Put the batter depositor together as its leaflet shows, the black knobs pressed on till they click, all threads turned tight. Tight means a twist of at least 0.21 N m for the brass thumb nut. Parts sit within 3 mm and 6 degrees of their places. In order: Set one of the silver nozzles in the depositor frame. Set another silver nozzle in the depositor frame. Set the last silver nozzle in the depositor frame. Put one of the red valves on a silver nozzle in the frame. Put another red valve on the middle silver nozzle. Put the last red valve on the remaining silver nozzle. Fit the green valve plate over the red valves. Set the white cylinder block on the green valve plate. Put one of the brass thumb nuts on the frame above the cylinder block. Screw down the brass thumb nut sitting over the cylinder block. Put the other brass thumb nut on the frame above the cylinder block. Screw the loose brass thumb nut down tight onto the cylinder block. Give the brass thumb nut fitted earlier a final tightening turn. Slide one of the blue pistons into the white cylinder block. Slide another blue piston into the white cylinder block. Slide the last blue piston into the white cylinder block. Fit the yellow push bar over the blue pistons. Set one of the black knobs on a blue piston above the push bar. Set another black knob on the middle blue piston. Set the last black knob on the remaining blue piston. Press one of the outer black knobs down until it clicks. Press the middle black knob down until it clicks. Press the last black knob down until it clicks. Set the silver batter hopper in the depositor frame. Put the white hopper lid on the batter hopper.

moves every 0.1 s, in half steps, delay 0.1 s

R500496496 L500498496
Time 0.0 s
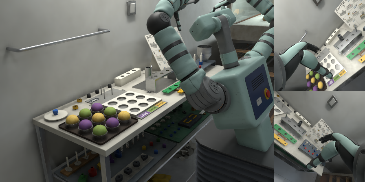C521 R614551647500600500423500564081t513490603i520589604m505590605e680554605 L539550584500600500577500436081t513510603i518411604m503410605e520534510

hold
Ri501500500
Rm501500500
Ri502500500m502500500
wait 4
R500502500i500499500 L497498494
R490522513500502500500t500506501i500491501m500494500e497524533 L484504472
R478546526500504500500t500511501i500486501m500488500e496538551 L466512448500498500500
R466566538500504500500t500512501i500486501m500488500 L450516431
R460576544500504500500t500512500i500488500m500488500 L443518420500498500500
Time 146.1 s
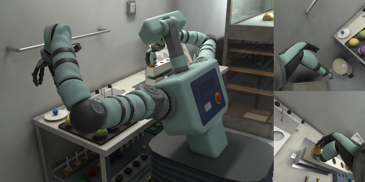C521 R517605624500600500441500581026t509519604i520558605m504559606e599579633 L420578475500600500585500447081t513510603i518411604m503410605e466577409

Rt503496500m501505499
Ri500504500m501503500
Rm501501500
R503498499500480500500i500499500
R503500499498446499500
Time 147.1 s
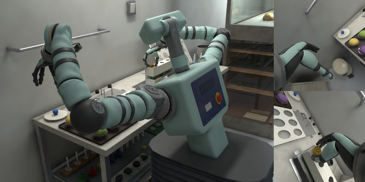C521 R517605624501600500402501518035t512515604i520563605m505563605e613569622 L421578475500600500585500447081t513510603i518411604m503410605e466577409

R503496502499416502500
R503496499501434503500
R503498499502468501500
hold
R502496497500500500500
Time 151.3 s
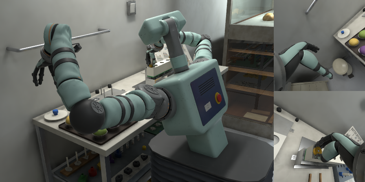C521 R516606624500600501456499590017t504523603i521550605m503556606e592579635 L420578475500600500585500447081t513510603i518411604m503410605e466577409

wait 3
Rt516526490i496484493m501482492
Rt506508499i498495499m501494499
Rt500499500i500501500m500501500
Rt500498500i499502500m500501500
Rt501498500i499502500m500501500
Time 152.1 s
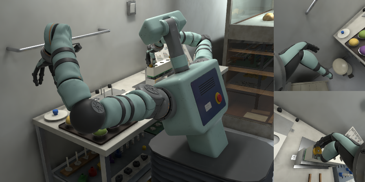C521 R517605624500600501456499590019t504522603i522550605m503557607e592579635 L420578476500600500585500447081t513510603i518411604m503410605e466577409

Rt501498500i499503500m500501500
Rt503495500i500509500m500505499
Rt507493501i500513500m501508499
Rt507495501i499513499m502506498
Rt506498501i498506500m502501499
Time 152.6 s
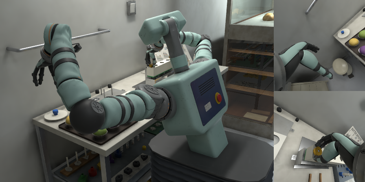C521 R516606624500600501456499590031t506517603i522558605m503563606e592579635 L420578476500600500585500447081t513510603i518411604m503410605e466577409

R503496499500494500500t503501501i498501500
R506498502497462498500i499498501
R509498504496426500500
R508496503499406502500i500499500m500499500
R503494499502400501500t501500500
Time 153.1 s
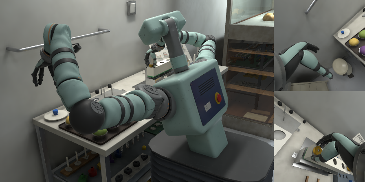C521 R517606624501600499433502574036t512515605i520564606m505564605e602579632 L420578476500600500585500447081t513510603i518411604m503410605e466577409

R499494497501402503500
R499494502500414504500
R500494504500450504500
hold
hold
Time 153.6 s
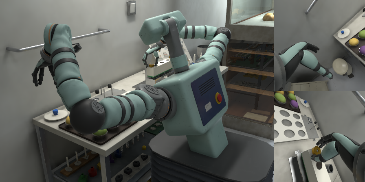C521 R517605624500600500400500505035t513515605i520563605m505563605e614568621 L420578475500600499585500447081t513510603i518411604m503410605e466577409

R504496498500500500500
hold
Rt500504500i500497500m500498500
Rt500505500i500495500m500496500
Rt500505500
